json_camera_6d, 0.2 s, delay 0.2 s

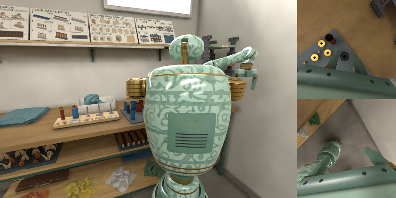R 612 -70 929, 1 97 26, 100 1 -7, 110. L 175 -23 1364, 20 78 60, 90 11 -43, 42. Base. Camera 445, -1 -97 -26
{"right": {"position": [0.612, -0.070, 0.929], "rotation": [0.073, -0.258, 0.963, 0.997, 0.009, -0.073], "gripper": 0.110}, "left": {"position": [0.175, -0.023, 1.364], "rotation": [0.400, -0.618, 0.677, 0.896, 0.106, -0.432], "gripper": 0.042}, "base": [0.000, 0.000, 0.000]}

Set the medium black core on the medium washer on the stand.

{"right": {"position": [0.612, -0.070, 0.929], "rotation": [0.073, -0.258, 0.963, 0.997, 0.009, -0.073], "gripper": 0.110}, "left": {"position": [0.173, -0.012, 1.367], "rotation": [0.399, -0.618, 0.677, 0.896, 0.105, -0.432], "gripper": 0.042}, "base": [0.000, 0.000, 0.000]}
